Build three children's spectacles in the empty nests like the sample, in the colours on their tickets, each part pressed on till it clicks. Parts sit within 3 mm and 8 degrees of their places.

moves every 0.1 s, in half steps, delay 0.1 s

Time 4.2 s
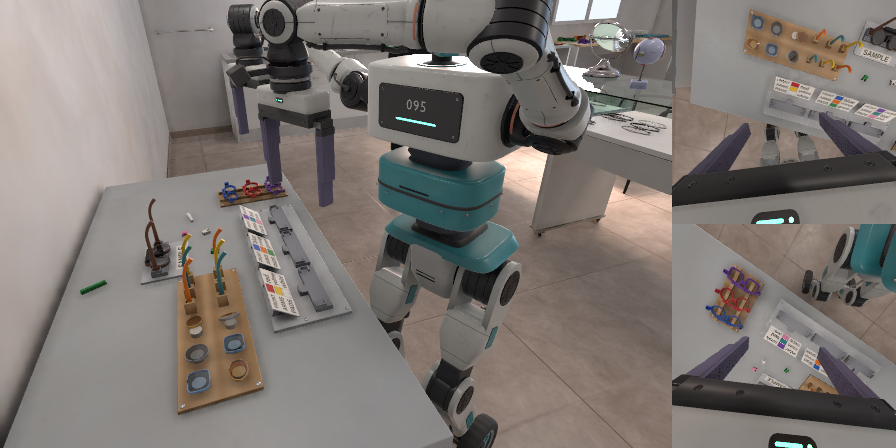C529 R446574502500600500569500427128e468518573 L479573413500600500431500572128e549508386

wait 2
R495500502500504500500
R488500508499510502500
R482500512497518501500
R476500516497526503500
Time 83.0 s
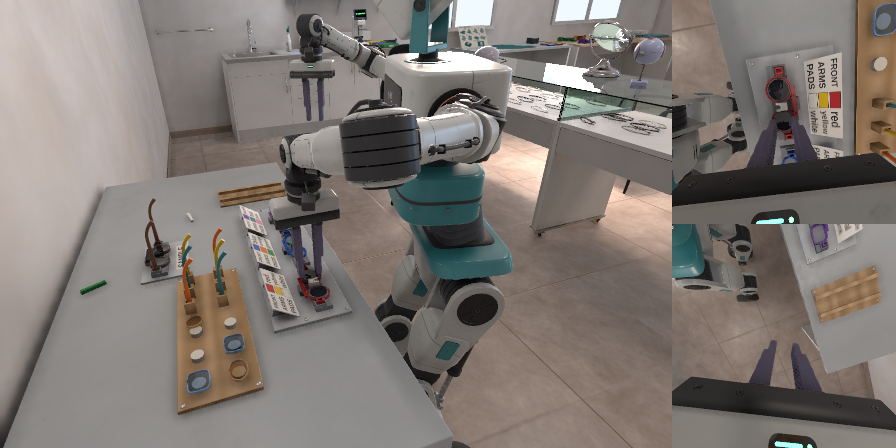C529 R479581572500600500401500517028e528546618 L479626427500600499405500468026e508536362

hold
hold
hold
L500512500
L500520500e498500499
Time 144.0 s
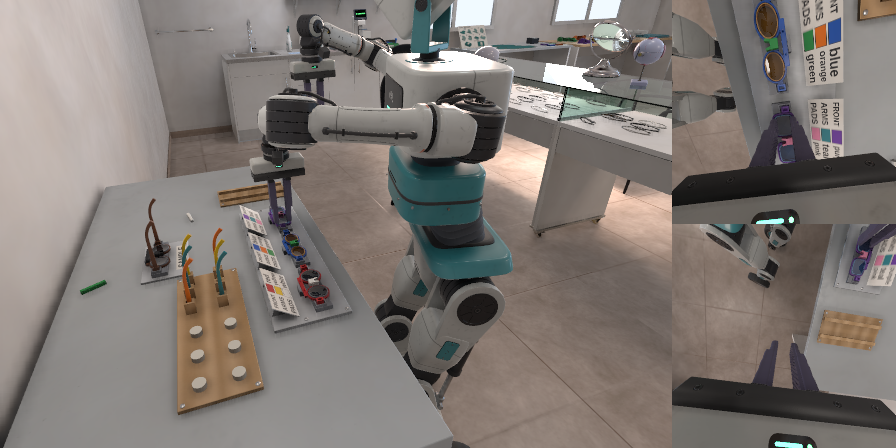C529 R479581571500600500406500466023e531540618 L458627489499600501405499467022e477543418

L500518500
L500504500
L500502500
hold
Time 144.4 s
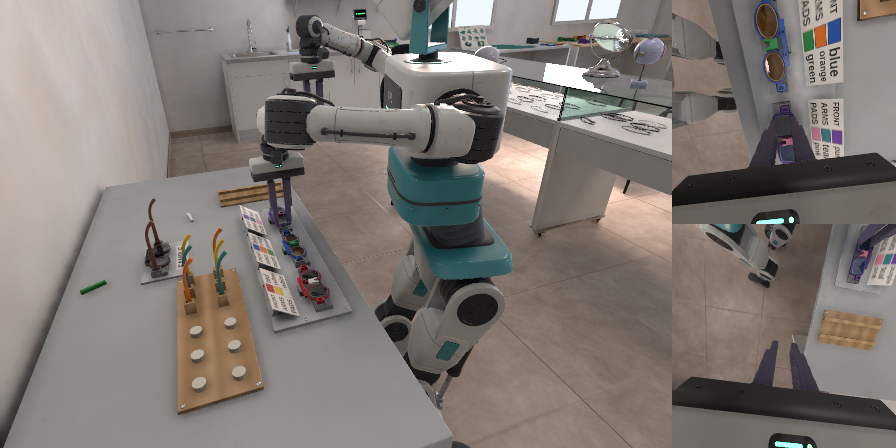C529 R478582572501600500406501466023e531541619 L458627489500600500405500468022e477543418

hold
hold
L499484497
L498468495
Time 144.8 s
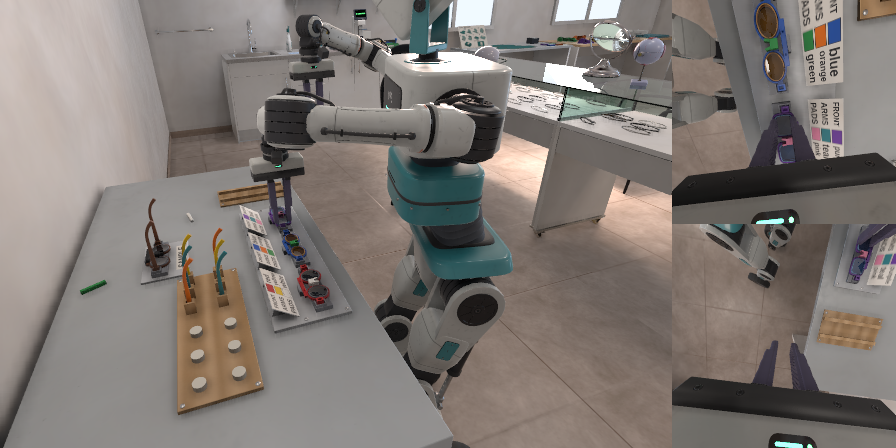C529 R478581572501600500406500466023e531540618 L458627489500600500405500468022e477543418

L498468488
L496480479502498501540
L489482454509492504500e511482439
L482480431517484507500
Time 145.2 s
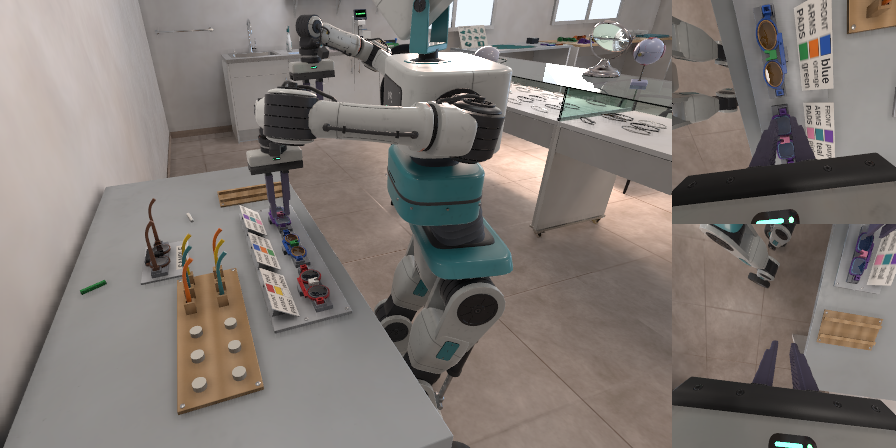C529 R478581572501600500406501466023e531540618 L457620485499600502406500466022e478540415

L479480421524478510500
L478482423529474513500
L478490423529474514500
L477496423526476516500
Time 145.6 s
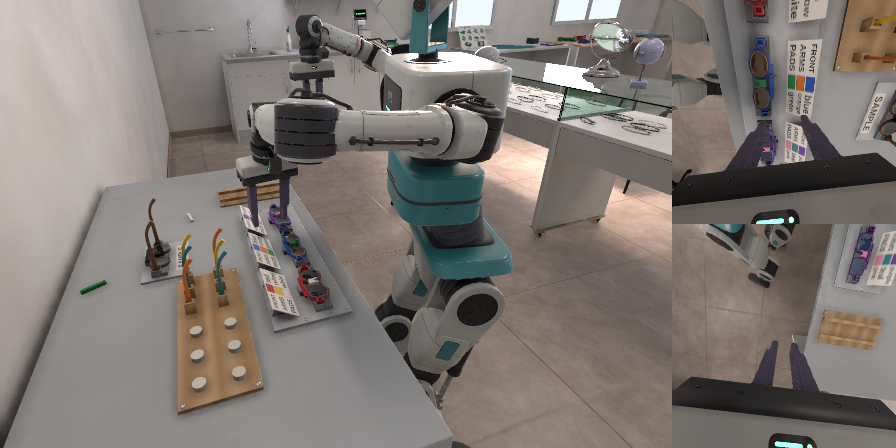C529 R478581572501600500406500466023e531540618 L452616468488597520413500450062e485538389

L478498423519482512500
L483500432510488507500
L489502460
hold
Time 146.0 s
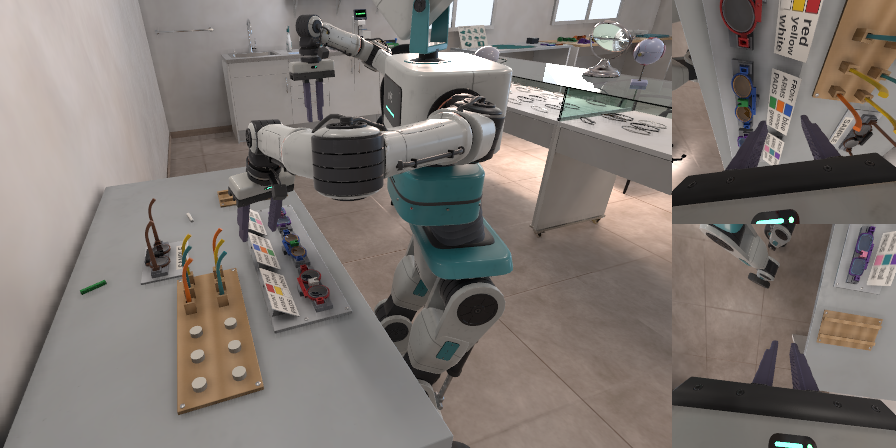C529 R478581572501600500406500466023e531540619 L448616453477593530420500440062e499542369

L500500500500500500500
hold
hold
hold
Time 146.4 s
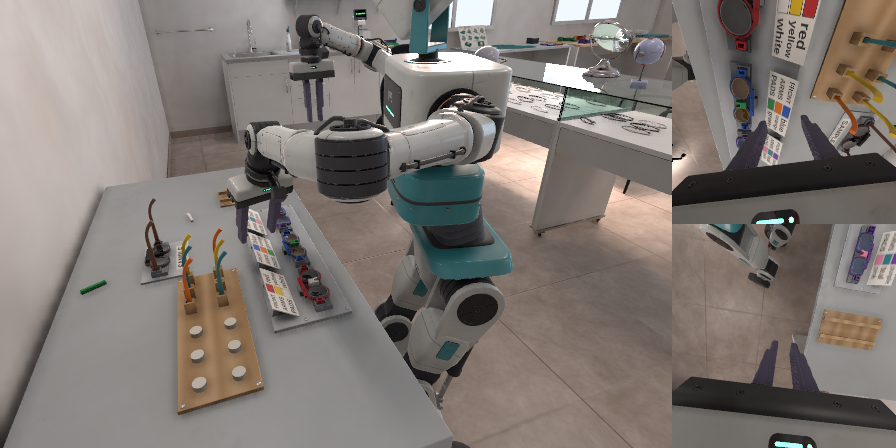C529 R478581572501600500406501466023e531540619 L448616452477593530420500440062e500543367

B500500497
B500500490
B500500483
B500500476
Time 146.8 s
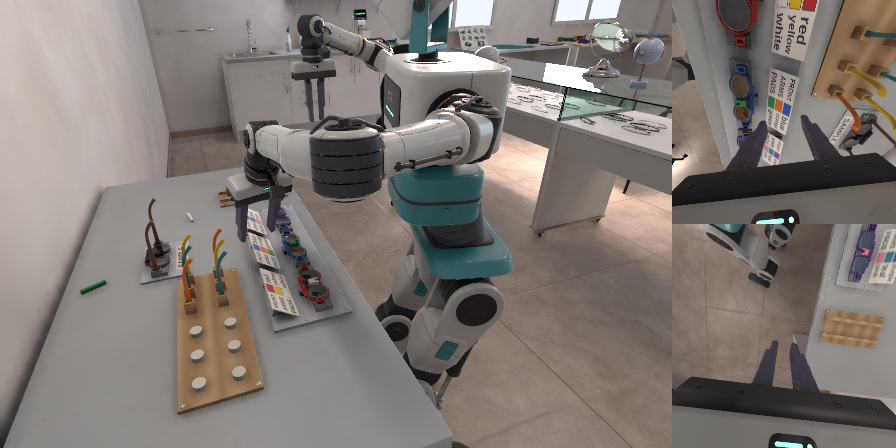C529 R480581573501600500405501468023e532540619 L447616455478593531419500442062e499543368

L499500502 B500500469
R502500501 B500500462
B500500456
B500500451
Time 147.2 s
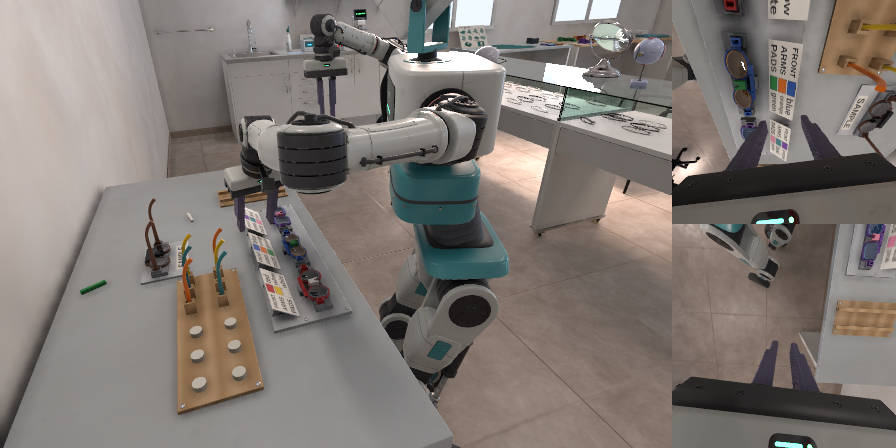C529 R492581583501600500402501480023e550541622 L444616469482593533412500452062e484543378

B500500446
B500500440
R501500503 B500500435
L499500502 B500500431
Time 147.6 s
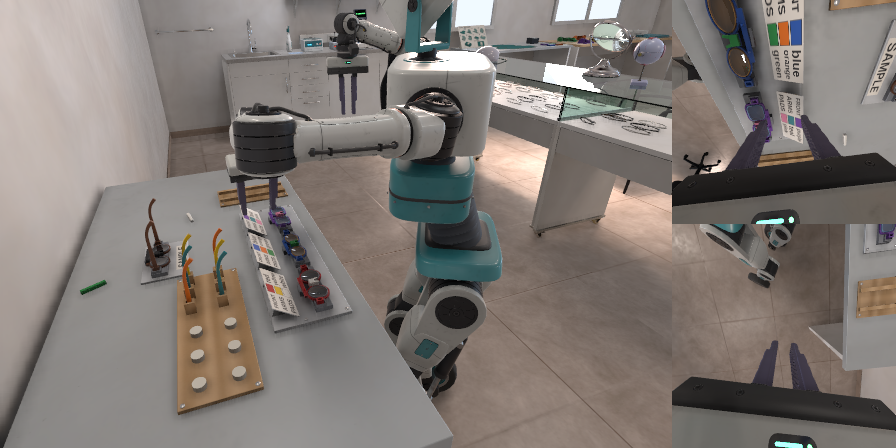C529 R508581593500600500400500496023e569541622 L443616488487593535406500466062e471543389

B500500428
B500500425
B500500423
B500500421
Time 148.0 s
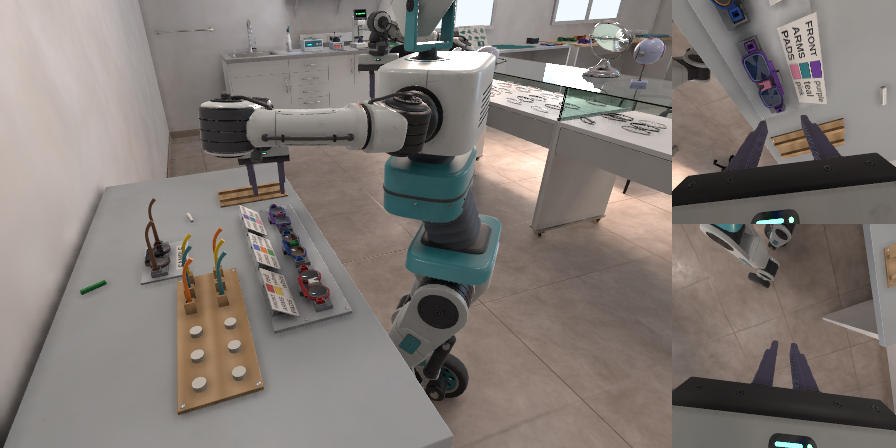C529 R538581603500600500402500521023e608541615 L449616519497593537400500492062e448543419

B500500419
B500500418
B500500418
B500500419
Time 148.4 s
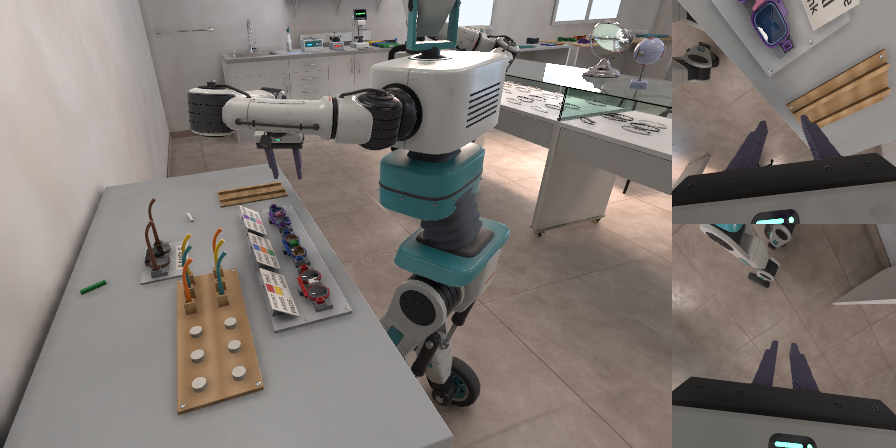C529 R566581606500600500409500542023e632541604 L459616543505593537401500514062e438543443

B500500420
B500500421
B500500424
B500500427
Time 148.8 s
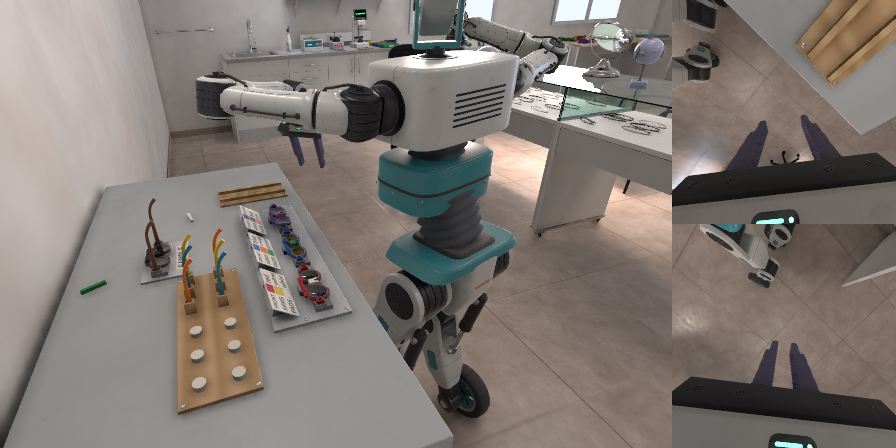C529 R596581602500600500423500564023e660541583 L477616567514593535408500538062e431543475

B500500430
B500500434
B500500439
B500500444
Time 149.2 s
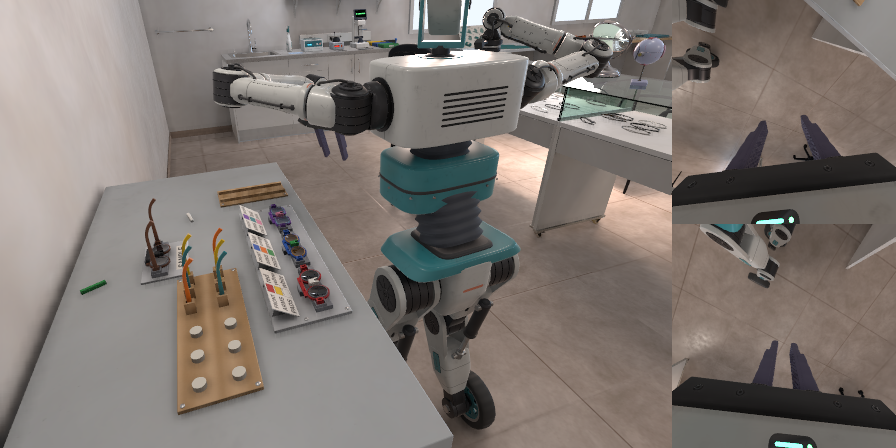C529 R620581592500600500438500578023e679541560 L497616584521593531418500557062e433543504

B500500449
R498500499 B500500454
B500500460
L498500499 B500500467
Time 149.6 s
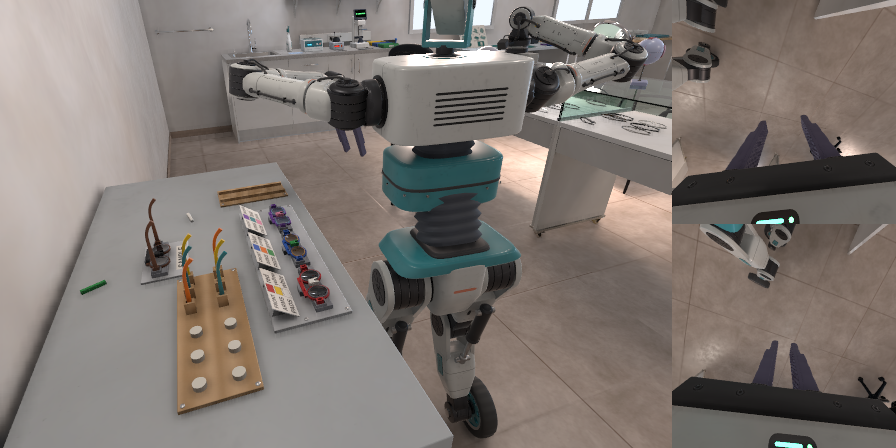C529 R636581582500600500451500587023e690541540 L513616593526593527427500569062e438543525

B500500474
R499500502 B500500481
B500500488
L498500499 B500500495
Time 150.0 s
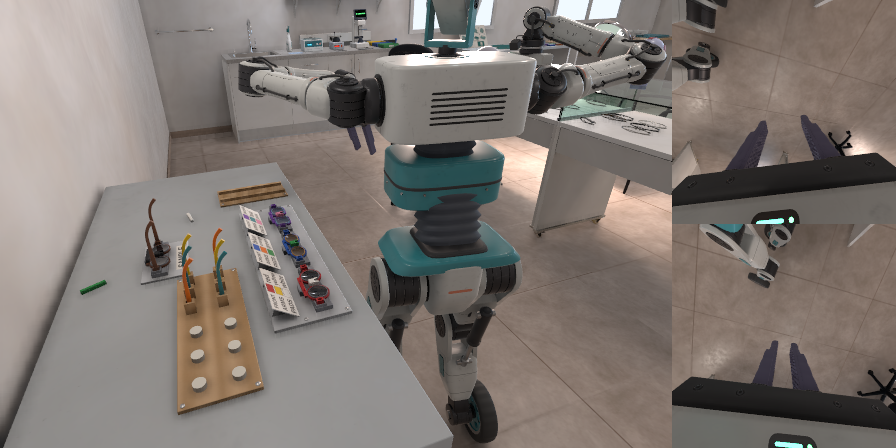C529 R643581577500600500457500590023e694541529 L521616596528593525433500574062e442543535

B494500499
B481500500
B466500500
R501498494 B454500500
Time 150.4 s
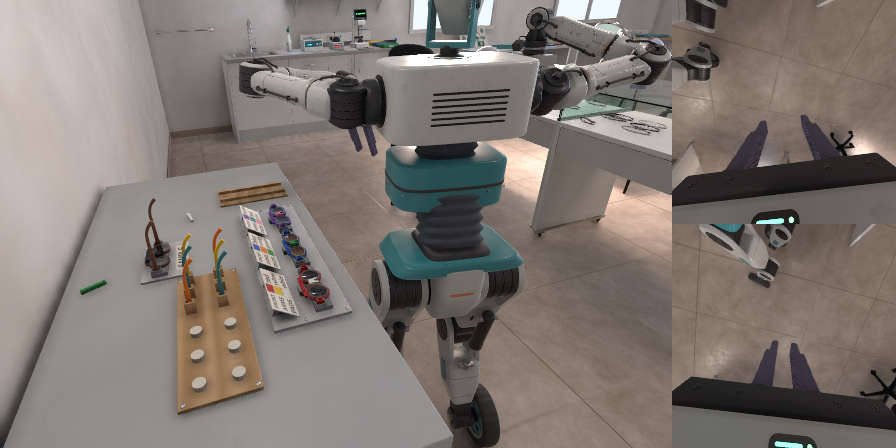C529 R644582571500600499458501591023e695540525 L522616591528593525433500574062e442543533

B447500499
B444500499
B445500500
B451500500
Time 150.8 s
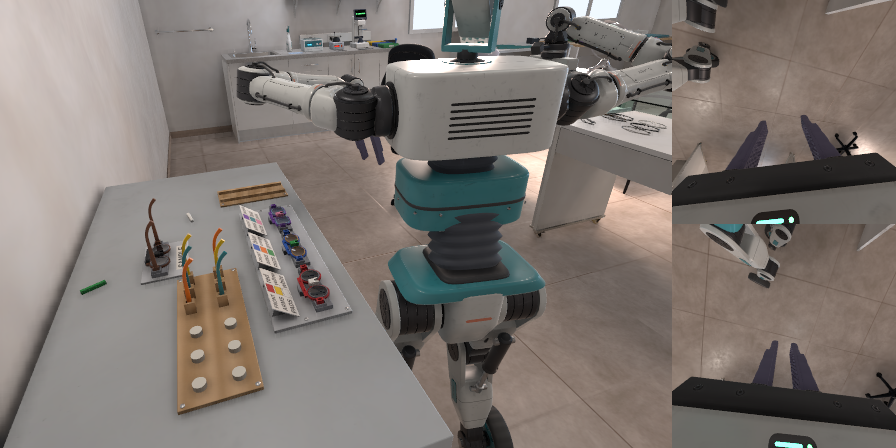C529 R648581544500600499458501591023e699540496 L526616564528593525433500574062e447543505

B462500500
B475500500
B489500500
B499500505
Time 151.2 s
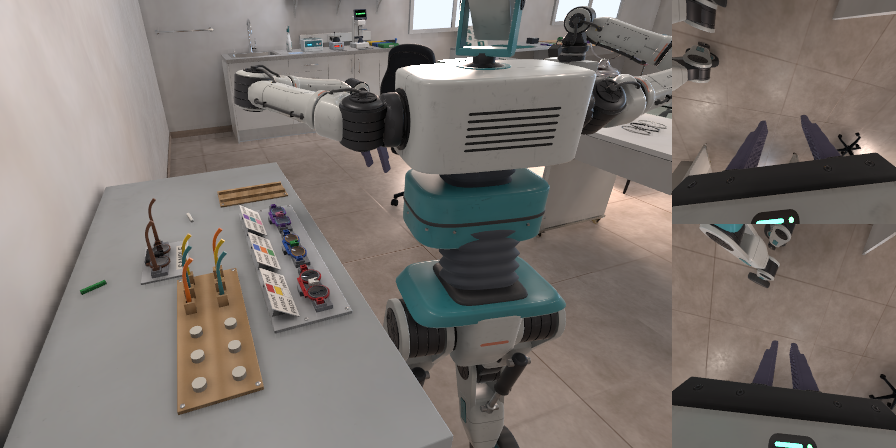C529 R650581532500600500458500591023e701541485 L528616552528593526433500574062e448543493

B502500515
B501500528
R498498499 B500500539
L499500497 B500500549
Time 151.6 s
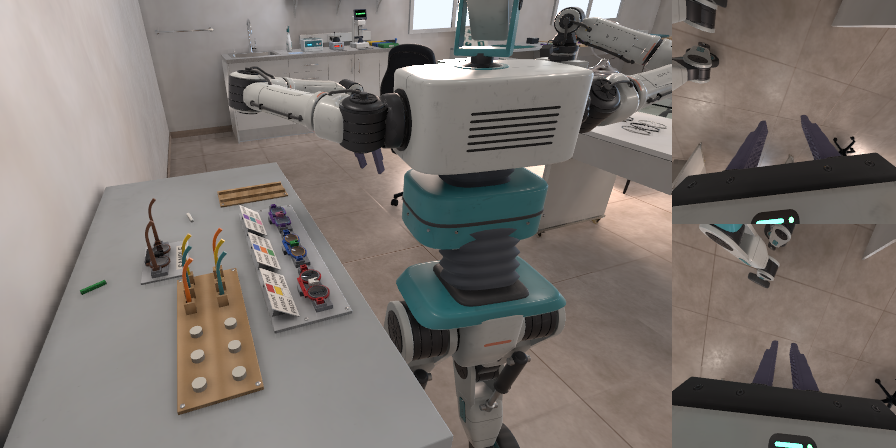C529 R644582537500600499453500588023e699541491 L521616550526593527429500570062e446543487

R497500501 L498500499 B500500558
L498500499 B499500565
B499500570
B500500573
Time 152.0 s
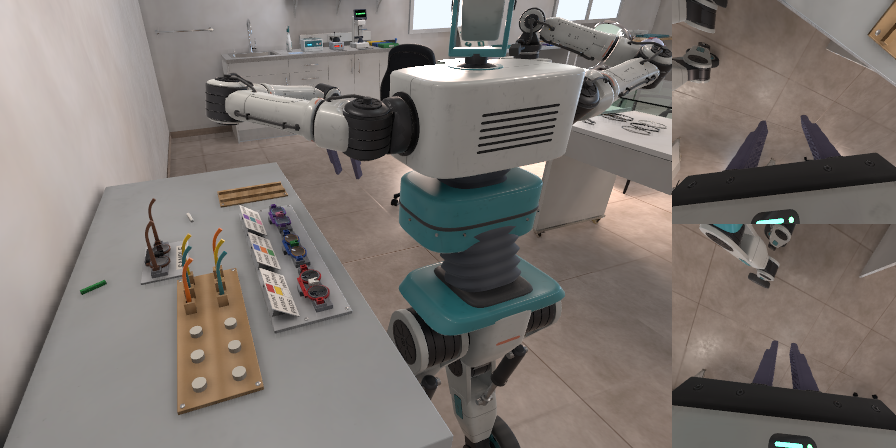C529 R624581549500600499437501578023e688540513 L501616539521593531417500556062e440543465

B500500575
B500500574
B500500572
R500500500 B500500568
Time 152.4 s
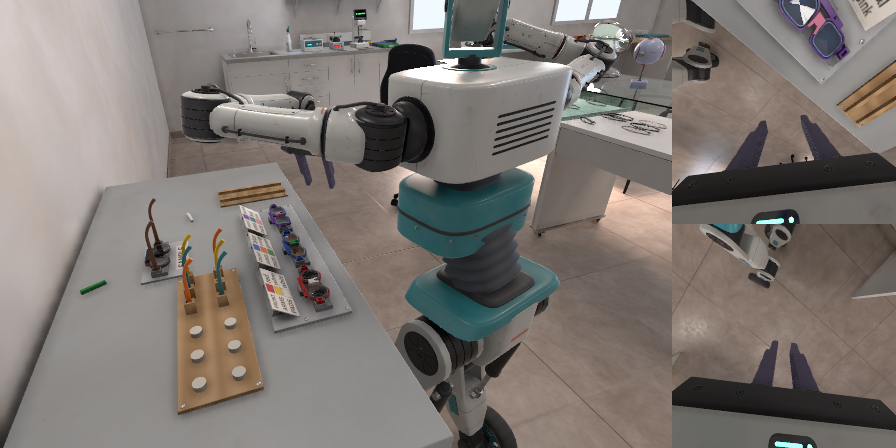C529 R594581560501600499419501559023e662540543 L478616518512593536405500533062e438543427

B500500562
B500500554
B500500545
B500500535
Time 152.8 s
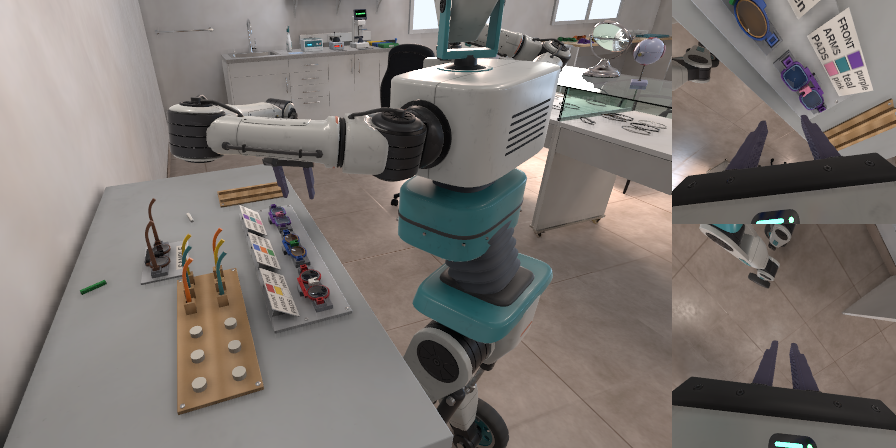C529 R573581562501600500410501544023e643540558 L466616501506593537401500516062e442543404

R502500501 B500500524
B500500512
R504500500 L501500503
hold
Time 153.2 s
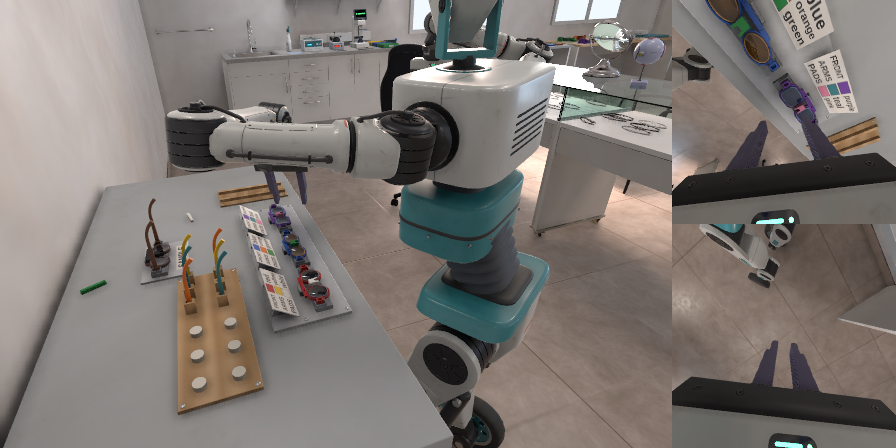C529 R568581562501600500408501540023e638540561 L464616496504593538401500511062e444543399

R500500500
hold
hold
hold
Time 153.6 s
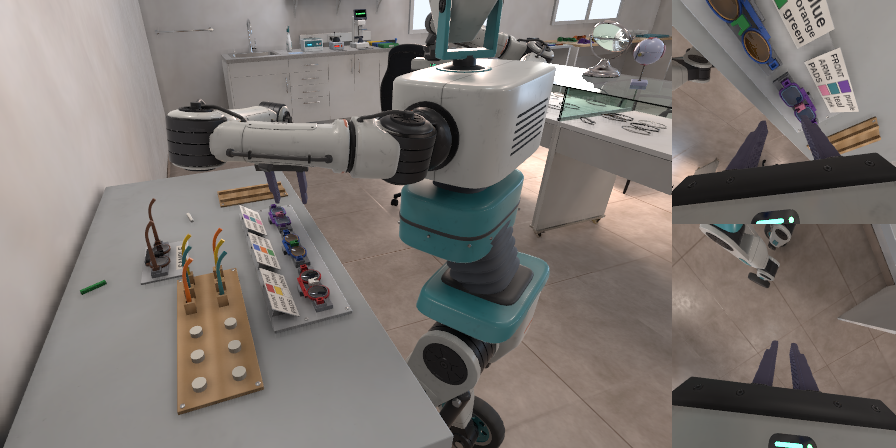C529 R568581562500600500408500540023e638540561 L464616497504593537401500511062e444543399

L483500480
L464502456
L446502442500496500500
L430502440500492500500
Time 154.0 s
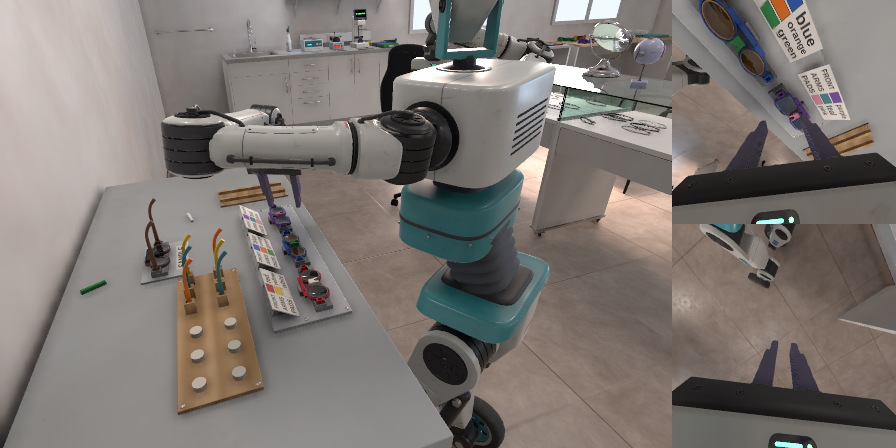C529 R568581562500600500408501540023e638540561 L457616489504593538400500510062e445544389

L419502441500490500500
L413502443500486500500
L407502449498482499500e513498460
L404502455498480499500
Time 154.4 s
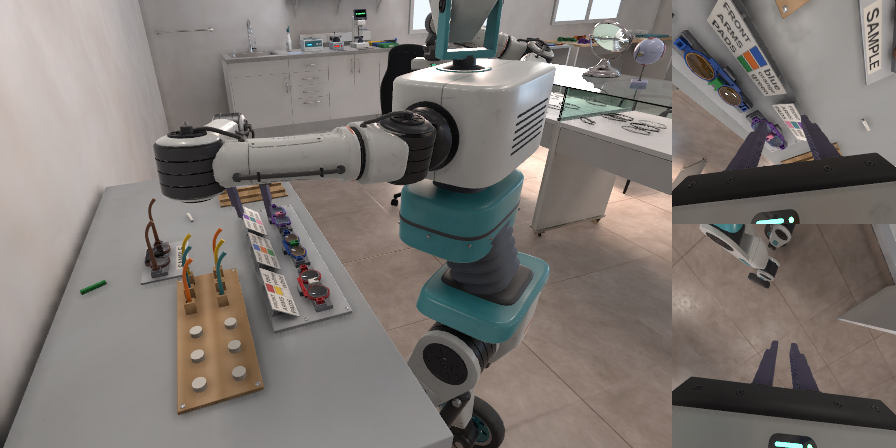C529 R568581562500600500408500540023e638540561 L440616477501592538400500501062e447546379

L404502459499480502500
L404504461499480502500
L400502464499478502500
L399502466499476502500
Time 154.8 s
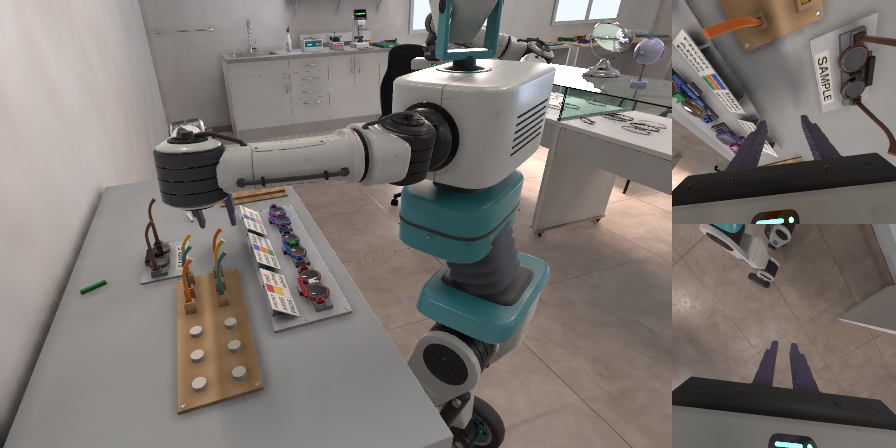C529 R568581562500600500408500540023e638541561 L418617468495593537401500486062e449546374

L401502466500474500500
L401502466500474500500
L399502467499474502500
L399502466499472502500e490498528
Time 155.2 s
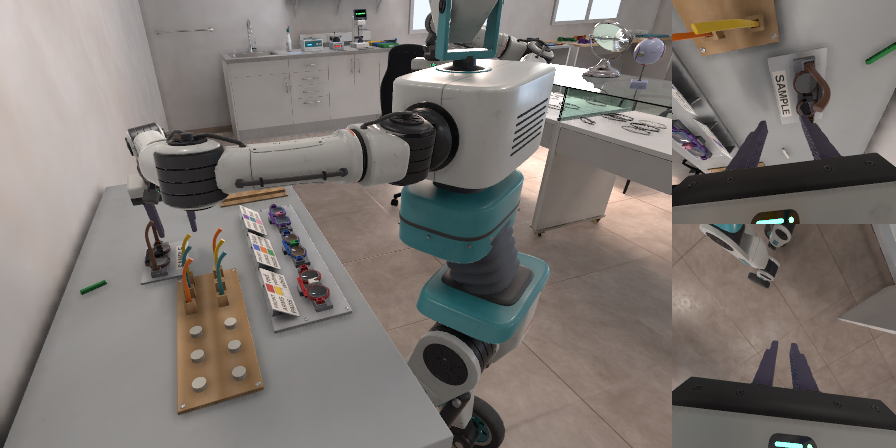C529 R568581562500600500408500540023e638541561 L396617461488593536406501467062e448548376

L400502464499470502500e491496531
L401502462499470502500e491500537
L405504453499466502500
L413502443499464502500
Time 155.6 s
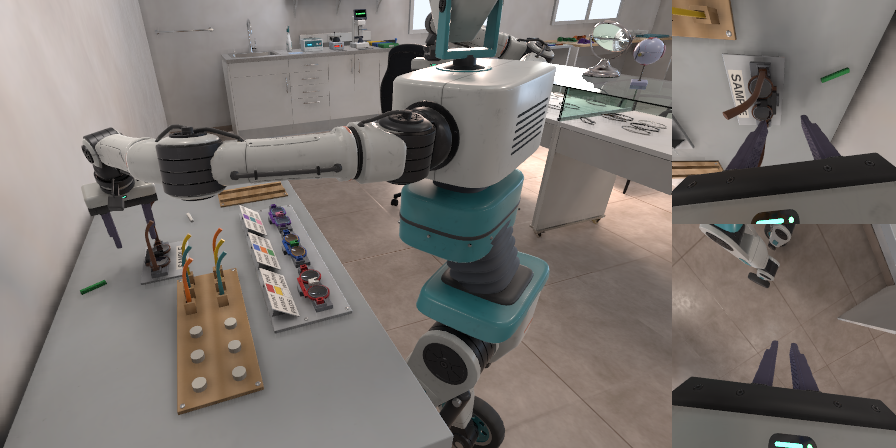C529 R568581562500600500408500540023e638540561 L374618452481593532416501446062e446548383

L442502438499468502500
L469504436499474502500
L485512439499484502500
L495522450499494502500
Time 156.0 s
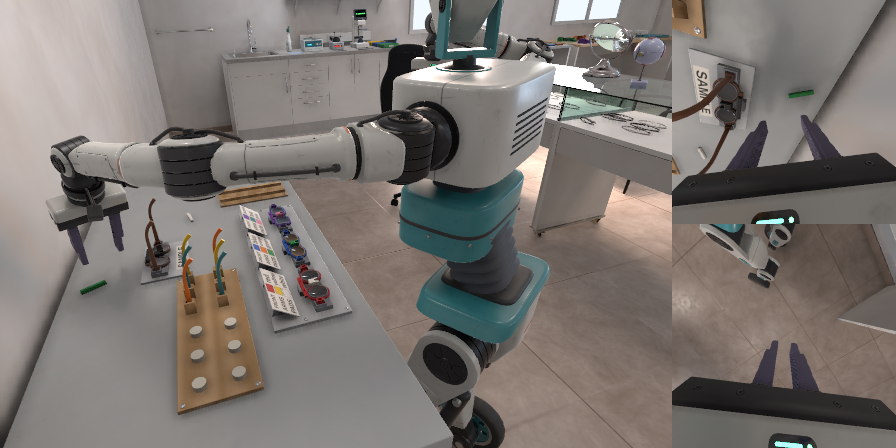C529 R568581562500600500408500540023e638540561 L363619438474593526429500429062e445549385

L498528458
L499530467500498500500
L499518482
L500506496500500500500
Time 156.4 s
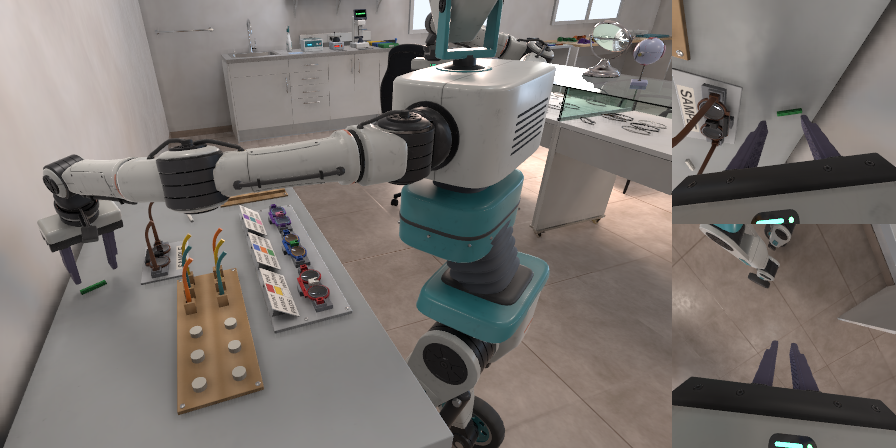C529 R568581562500600500408501540023e638540561 L362625430473593526431500428062e447551380

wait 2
L500500500
hold
L494504498
L483512493
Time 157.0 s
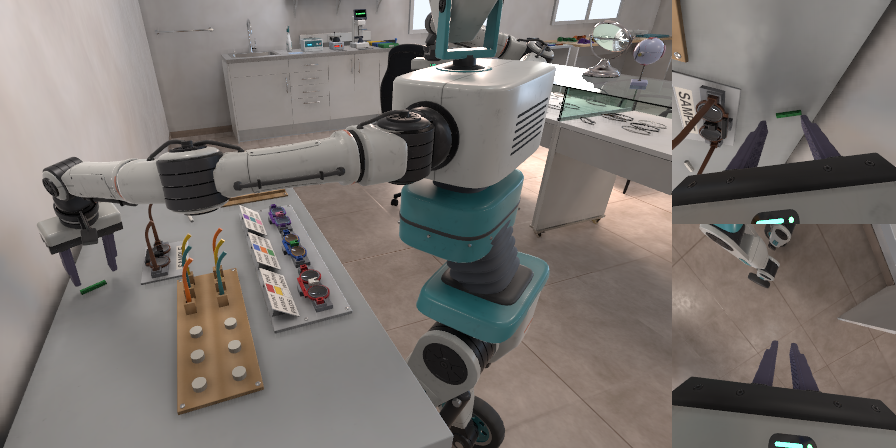C529 R568581562500600500408501540023e638540561 L362625430473593526431500428062e447551380

L482522492
L491526496
L498524499
L500516500
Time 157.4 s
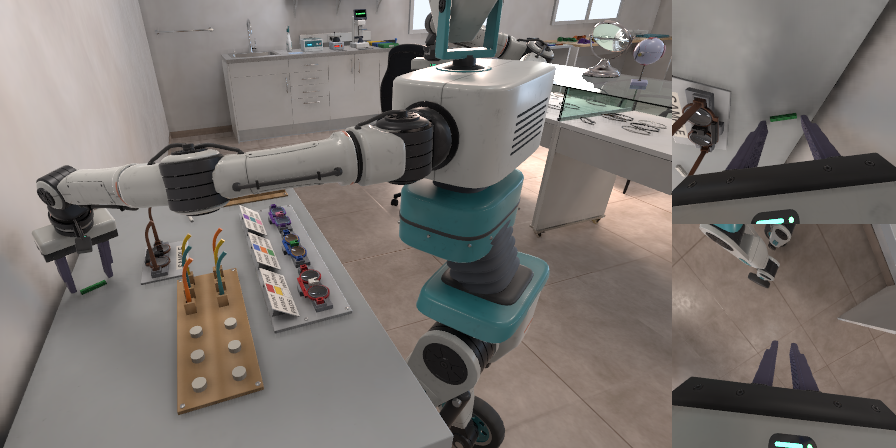C529 R568581562500600500408501540023e638540561 L359629429473593526431500428062e446554383

L500508500
hold
hold
L500500500500502500460
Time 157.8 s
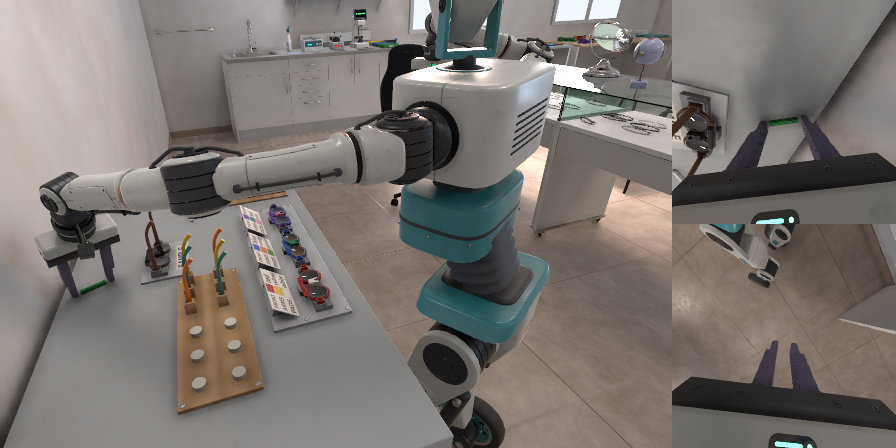C529 R568581562500600500408501540023e638540561 L359631429473593526431500428062e446555383

L500500500500502500460
L500500500500500500460
L500500500500500500460
L500500500500500500490
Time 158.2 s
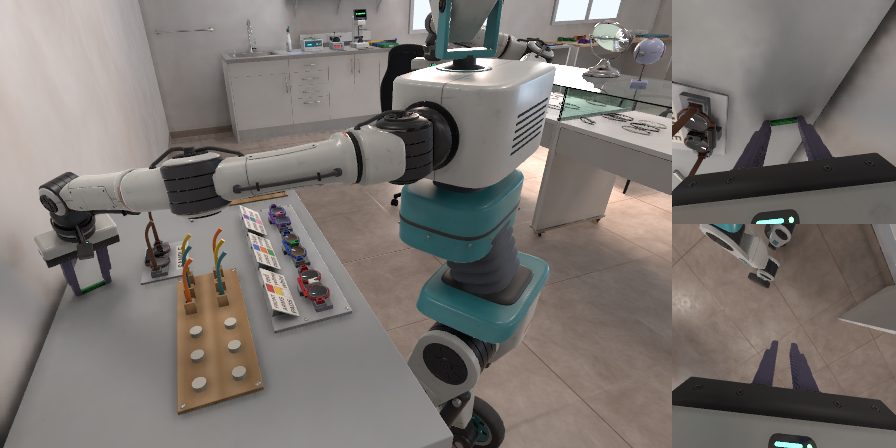C529 R568581562500600500408501540023e638540561 L359631429473593526430500428049e446555383

L499500502500500500490
L499500502500500500490
hold
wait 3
L503478508
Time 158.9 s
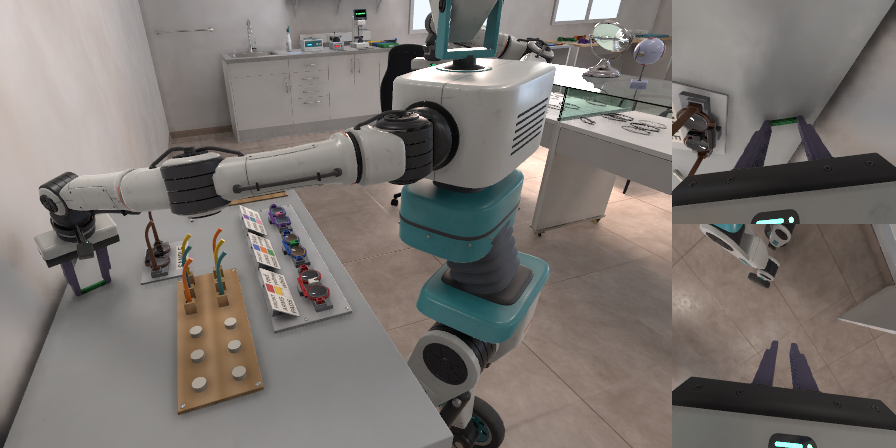C529 R568581562500600500408501540023e638540561 L359631429473593526430500428048e446555384

L507454520500502500500
L514434539500512500500
L522426555500524500500
L534418558500538500500
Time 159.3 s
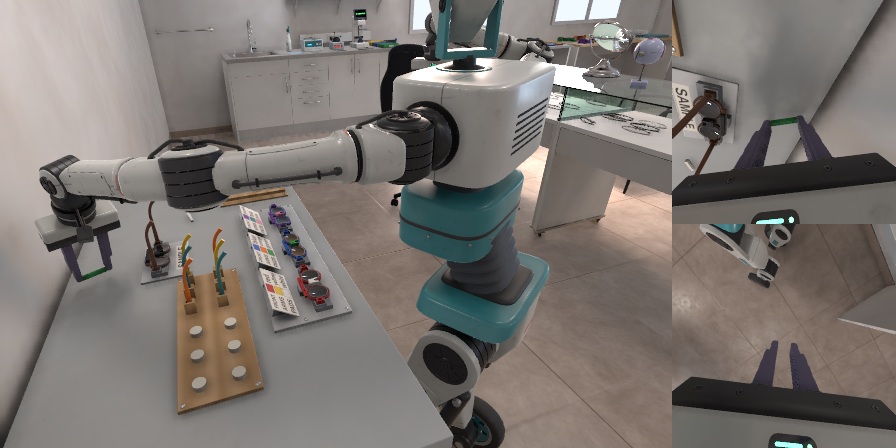C529 R568581562500600500408501540023e638540561 L362620435475593528426500433048e446549384

L545416552500548500500
L551422544501548498500
L552434535501544498500e501470503
L558460533501546498500
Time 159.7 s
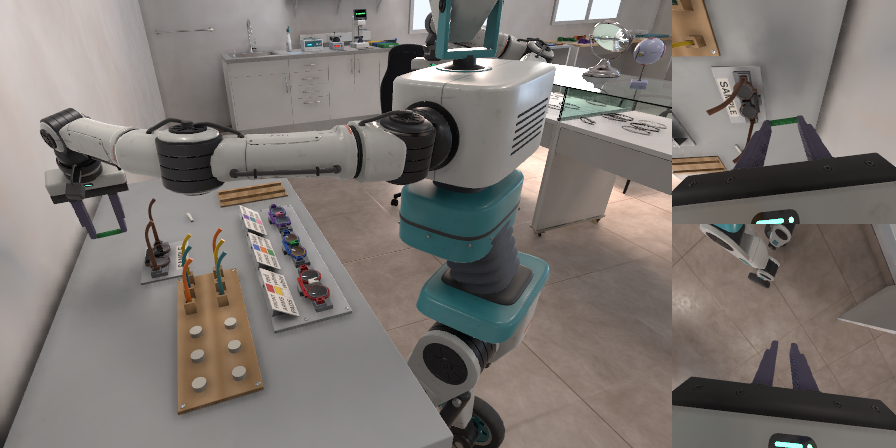C529 R568581562500600500408501540023e638540561 L370605445484593534409500458048e446545384

L566484533500550500500
L583498535500558500500
L598504535501564498500
L605512534499566497500
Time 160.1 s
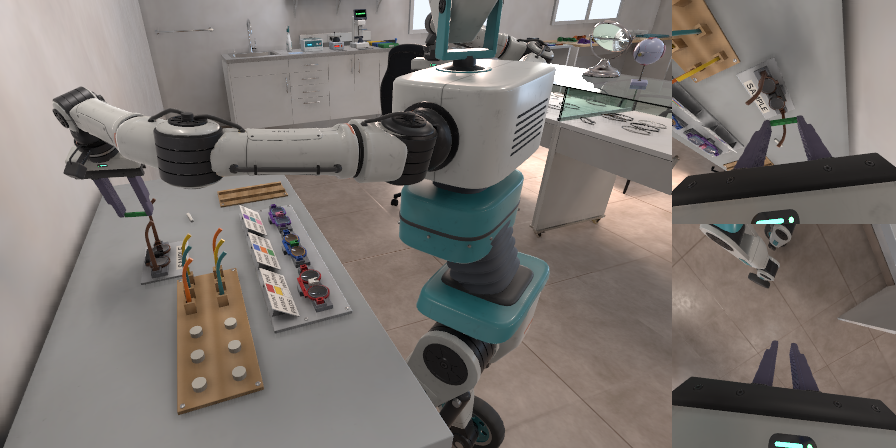C529 R568581562500600500408501540023e638541561 L385599453498593537400499497048e447543382

L607520530499566497500
L609528525501564498500
L610534519501560498500
L607534515501558498500
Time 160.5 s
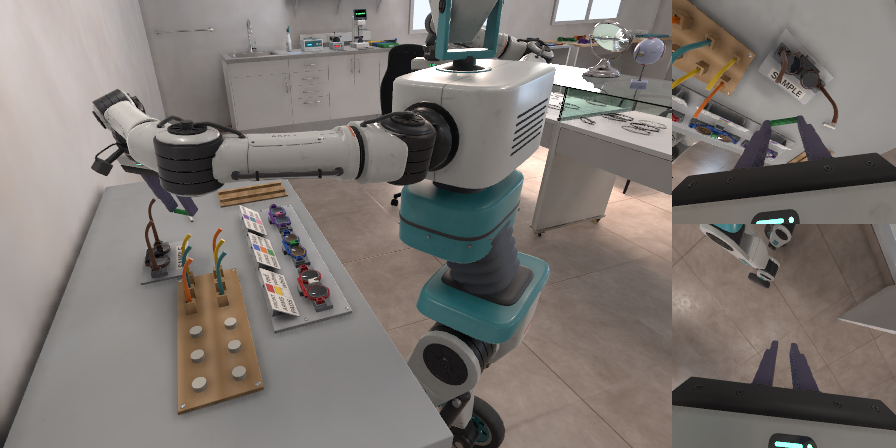C529 R568581562500600500408501540023e638541561 L409603459517593533411500546048e447545380

L606532513499556497500
L606532506498554499500e500504500
L608532501500550500500e500500500
L606530496501546498500
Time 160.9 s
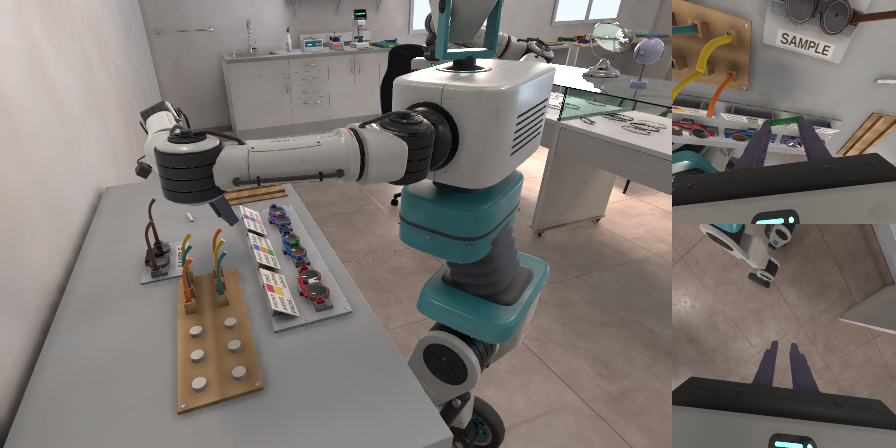C529 R568581562500600500408501540023e638540561 L433611462529593522439500579048e447547379

L602530491501540498500
L591528487501526498500
L577524483501514498500
L555522482499506497500
